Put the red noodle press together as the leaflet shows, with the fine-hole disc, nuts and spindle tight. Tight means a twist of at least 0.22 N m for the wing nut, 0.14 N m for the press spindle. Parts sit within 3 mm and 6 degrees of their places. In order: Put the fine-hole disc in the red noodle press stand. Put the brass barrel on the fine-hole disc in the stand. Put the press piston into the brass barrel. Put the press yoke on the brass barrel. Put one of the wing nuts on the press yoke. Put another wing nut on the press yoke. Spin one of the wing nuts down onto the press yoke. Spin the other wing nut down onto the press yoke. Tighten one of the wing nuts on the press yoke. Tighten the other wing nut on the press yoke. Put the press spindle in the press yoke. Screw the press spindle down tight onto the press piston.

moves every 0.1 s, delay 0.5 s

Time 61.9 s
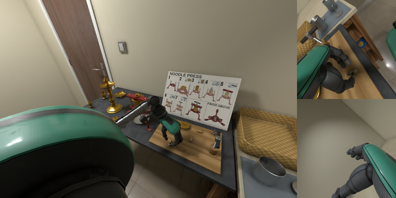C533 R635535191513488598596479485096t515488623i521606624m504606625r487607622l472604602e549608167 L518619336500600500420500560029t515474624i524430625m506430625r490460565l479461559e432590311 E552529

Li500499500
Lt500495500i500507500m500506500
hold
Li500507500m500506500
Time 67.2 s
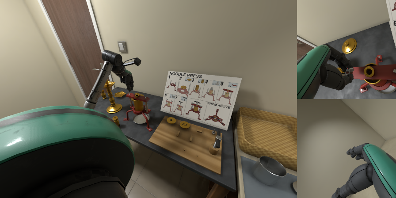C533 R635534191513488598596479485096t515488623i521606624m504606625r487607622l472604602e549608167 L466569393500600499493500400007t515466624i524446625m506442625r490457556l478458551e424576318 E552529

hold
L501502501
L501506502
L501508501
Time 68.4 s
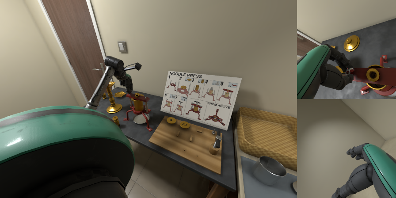C533 R635534191513488598596479485096t515488623i521606624m504606625r487607622l472604602e549608167 L464575395500600500498500400008t515466624i524446625m506442625r490457556l478458551e424579316 E552529

L499501499500546499500t500488497i499504499m499507497
L499501499501553499500t500487496i499505498
L499501500501556499500t500486496m499508497
L499501500500551499500
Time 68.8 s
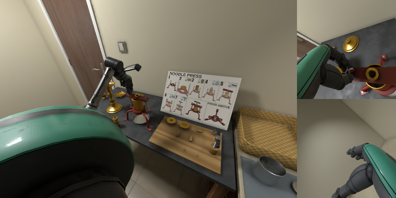C533 R635534191513488598596479485096t515488623i521606624m504606625r487607622l472604602e549608167 L464576395500600500493500400008t515466624i524446625m506442625r490457556l478458551e424579316 E552529

L499500501500542499500
L499500501500525500500
Li499504499m500509496
hold
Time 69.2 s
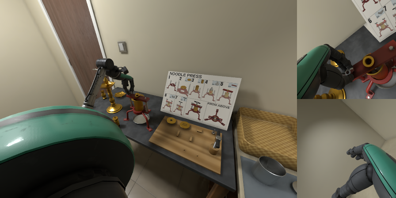C533 R635534191513488598596479485096t515488623i521606624m504606625r487607622l472604602e549608167 L464576395500600500439499421007t515466624i524446625m506442625r490457556l478458551e423578316 E552529

hold
Lt498490496i499502499m500508496
Lt498492498i499500500
L501498499502496500500
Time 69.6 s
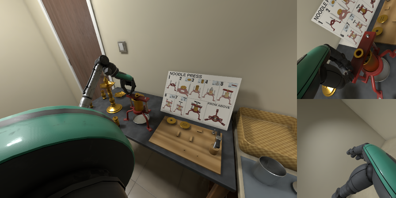C533 R635534191513488598596479485096t515488623i521606624m504606625r487607622l472604602e549608167 L464576395500600500406500467005t516465624i524448624m506442625r490457556l478458551e424571321 E552529

L501497499503492501500m500507497
L501497498504489503500t498491497
L502498498505487503500
L502499497506486503500t498490497
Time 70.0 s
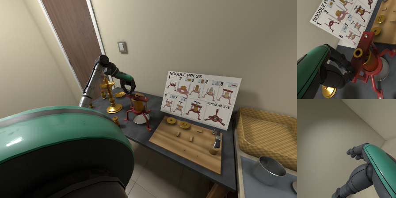C533 R635534191513488598596479485096t515488623i521606624m504606625r487607622l472604602e549608167 L464576395500600500405500468004t516465624i523450624m506442625r490457556l478458551e424571322 E552529

L502500497506486503500t498489496i500502499m499508496
L502500498505487503500t498488496m499509496
L502500498504489503500t498487496
L501500499502493502500t498488496i500502499
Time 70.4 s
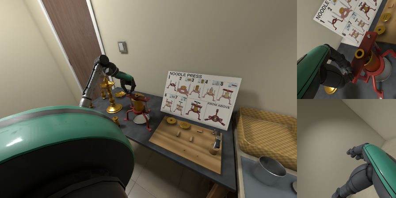C533 R635534191513488598596479485096t515488623i521606624m504606625r487607622l472604602e549608167 L464575395498600503409499459005t516465625i522450624m507442625r490457556l478458551e423573320 E552529

hold
hold
L500501500500500497500
L499501500500500495500
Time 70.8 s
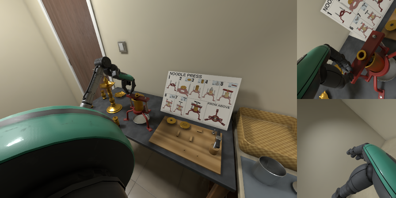C533 R635534191513488598596479485096t515488623i521606624m504606625r487607622l472604602e549608167 L465575394493599510418500443004t516465624i522450624m506442625r490457556l478458551e423577316 E552529

L499502500500500496500
L500503501500500498500
L500504501
L500503500
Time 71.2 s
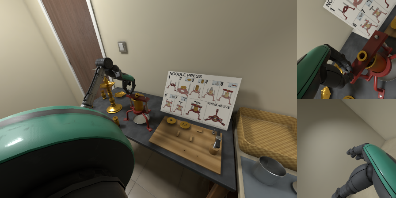C533 R635534191513488598596479485096t515488623i521606624m504606625r487607622l472604602e549608167 L465575394490599511422500438004t516465624i523450624m506442625r490457556l478458551e423578315 E552529

L500501500
hold
hold
L499501500500510500500
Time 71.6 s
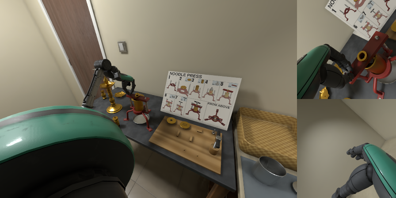C533 R635534191513488598596479485096t515488623i521606624m504606625r487607622l472604602e549608167 L465576394495599511422503437004t516465624i523450624m506442625r490457556l478458551e423580314 E552529

L499501499500521500500t497488496m500510495
L497501498500532500500
L496501498500538500500
L496501498500541500500
L497501499500539500500
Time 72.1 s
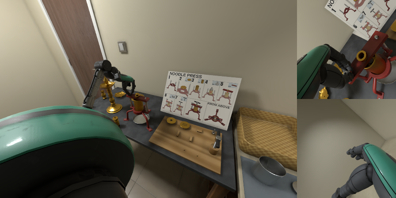C533 R635534191513488598596479485096t515488623i521606624m504606625r487607622l472604602e549608167 L465577394495599512422504437004t516465624i523450624m506442625r490457556l478458551e423580314 E552529

L497500499500531499500e495474513
L497500500500522499500e492476508
L498500501500512500500
L499500501500505500500t498490496i499505498m499508496
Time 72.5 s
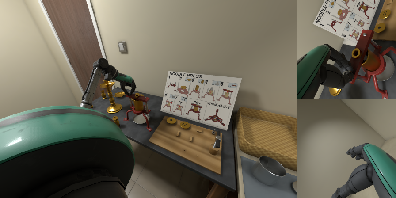C533 R635534191513488598596479485096t515488623i521606624m504606625r487607622l472604602e549608167 L464577393500599512404503471004t516464624i523450624m507442625r490457556l478458551e423576318 E552529

hold
hold
hold
Lt499495498i499502499m499504498
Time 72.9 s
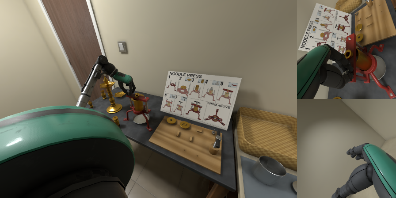C533 R635534191513488598597479485096t515488623i521606624m504606625r487607622l472604602e549608167 L463577393506599511401504515003t516463624i523449624m507443625r490457556l478458551e421566323 E552529

Lt500500501i500499500m500500501
Lt500501500m500499500
Lt500501500i500498500m500499500
Lt499502499i500498500m500498499
Lt499503500i500497500m500498500
Lt499510501i500489501m500491500r500502503l500501503
Lt499515500i500485501m500489500r500501503
Lt499510500m499491500r500502506l501502506
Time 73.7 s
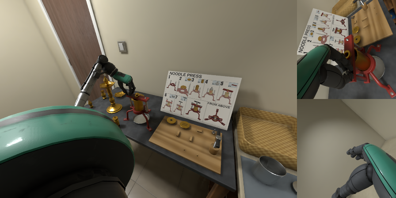C533 R635534191513488598596479485096t515488623i521606624m504606625r487607622l472604602e549608167 L463577393506599511402504520005t516464624i524447624m507442625r490457556l478458551e421565323 E552529

Lt499504500r500500504l500501504
Lt500499500r500501503l500500503
Li500499500r500500502l500500502
L500497500t500499500r500500502
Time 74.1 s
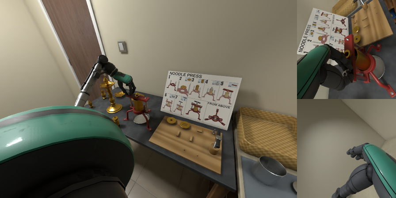C533 R635534191513488598596479485096t515488623i521606624m504606625r487607622l472604602e550608167 L463577393506599511402504519013t516468624i524442625m507438625r490457557l478459551e421565323 E552529

L500492500r500500502
L500485500r500500502l501500501
L500479500
L500479500r500501501l501500501
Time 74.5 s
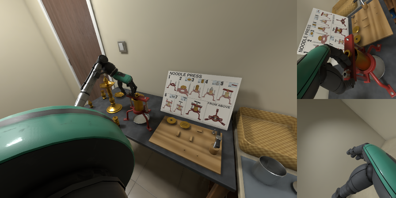C533 R635534191513488598596479485096t515488623i521606624m504606625r487607622l472604602e550608167 L463577393506599511402504519033t515477624i524430625m506429625r490459562l478460557e421565323 E552529

L500483500r500501501
L500490500
L500495500
hold
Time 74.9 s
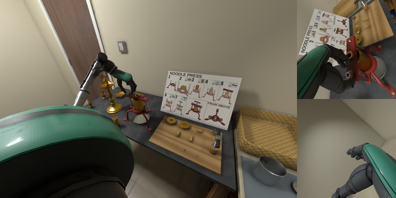C533 R635534191513488598596479485096t515488623i521606624m504606625r487607622l472604602e550608167 L463573393506599511402504519032t515477624i524430625m506429625r490459565l478460559e421563324 E552529

hold
L506495497501501500500t500502500i500498500m500498500
L514492494502501501500
L527494489504502501500
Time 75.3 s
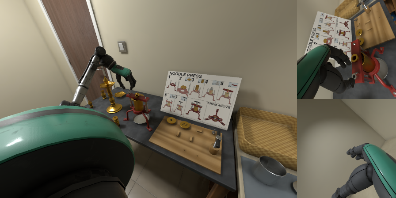C533 R635534191513488598596479485096t515488623i521606624m504606625r487607622l472604602e549608167 L463567393506599511402504519032t515477624i524430625m506429625r490460566l479460559e422560326 E552529

L538500485506503501500
L547506481508504500500e500512495
L551510479509504499500e500513494
L553513477509505498500e501513494
L553514478510506497500
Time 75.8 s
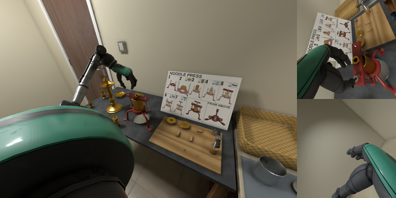C533 R635534191513488598596479485096t515488623i521606624m504606625r487607622l472604602e550608166 L466565392506599512402503520035t515478624i524428625m506428625r490460566l479460559e422559326 E552529

L552514478510507495500
L552514479509508494500
L552514479507508494500
L552514479506508494500
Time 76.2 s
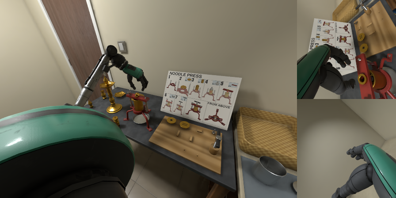C533 R635534191513488598596479485096t515488623i521606624m504606625r487607622l472604602e549608167 L483567385505597522403500525036t515479624i524428625m506427625r490460566l479460559e422563324 E552529

L552514479505508494500e507496507
L553513480504508494500e509491511
L553513480501508495500e515489515
L552513481499509496500e526498516
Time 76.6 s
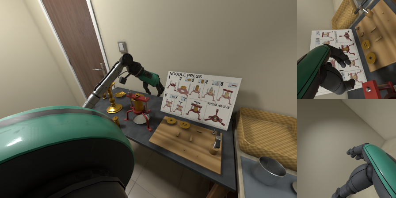C533 R635534191513488598596479485096t515488623i521606624m504606625r487607622l472604602e549608167 L504573377512593534406500534036t515479624i524428625m506427625r490460566l479460559e424568324 E552529

L552513482495508499500e541509516
L554513483492508502500
L555512482491508505500
L556513482490508508500
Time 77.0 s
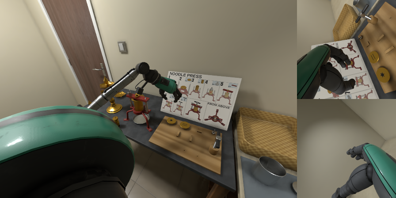C533 R635534191513488598596479485096t515488623i521606624m504606625r487607622l472604602e549608167 L525578369522590538410504544036t515479624i524428625m506427625r490460566l479460559e427565327 E552529

L555515482489507510500
L553519482489507511500
L547528484490506512500
L540537487491505512500
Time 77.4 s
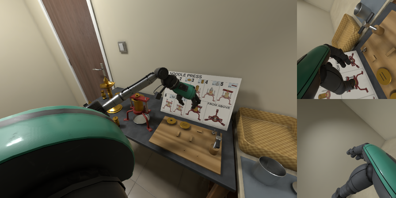C533 R635534191513488598596479485096t515488623i521606624m504606625r487607622l472604602e549608167 L546584361527592530416507553036t515479624i524428625m506427625r490460566l479460559e442568333 E552529

L527541492492504510500
L515540496494503507500
L506532499497502504500
L502521500499501502500
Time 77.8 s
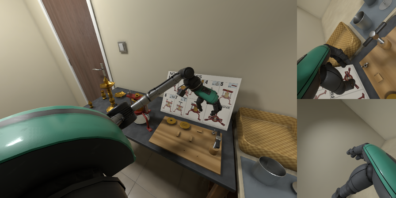C533 R635535191513488598596479485096t515488623i521606624m504606625r487607622l472604602e549608167 L568591353516598513421505561036t515479624i524428625m506427625r490460566l479460559e470571335 E552529

L500510500
hold
hold
hold
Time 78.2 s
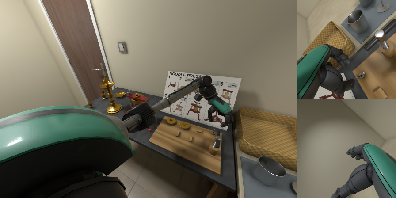C533 R635535191513488598597479485096t515488623i521606624m504606625r487607622l472604602e549608167 L579606349502600501424501565036t515479624i524428625m506427625r490460566l479460559e489571331 E552529

hold
L499508500t500497500i500503500m500502500
L499517500500499500500i500501500m500501500
L499523500t501493499i500503499m500503499r500500498l500500499
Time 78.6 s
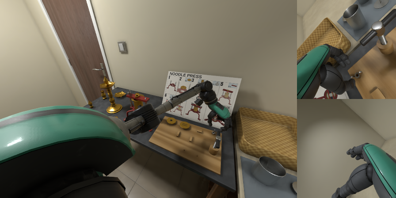C533 R635535191513488598596479485096t515488623i521606624m504606625r487607622l472604602e549608167 L580612349500600500425500566036t515479624i524428625m506427625r490460566l479460559e491572329 E552529

L499522500t500501500i500501500m500500501r501500500l500501500
L499519500t500496500i500503500m500502500r500500499
L500514500t500501501i500500501m500501501r500500501l500500501
Lt500498500i500501500m500502500
L500502500t500502500i500499500
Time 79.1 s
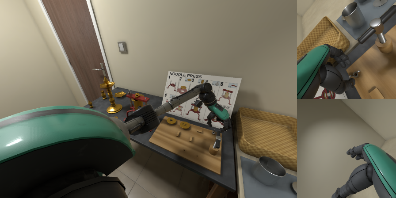C533 R635535191513488598596479485096t515488623i521606624m504606625r487607622l472604602e549608167 L579616349500600500424500565032t515476624i524430625m506428625r490460566l479460559e490573328 E552529

L500500500
Lt500496500i500505500m500505500
Lt500496500i500505500
Lt500496500i500505500m500505500
